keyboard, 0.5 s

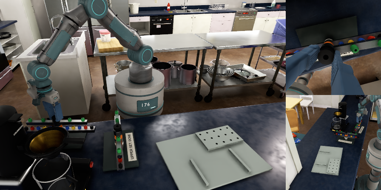R -451 574 754, -1 100 0, -89 0 46, 32. Base. Camera 720, -1 52 86, 100 1 0

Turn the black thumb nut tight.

> a4 s2 q14 z13
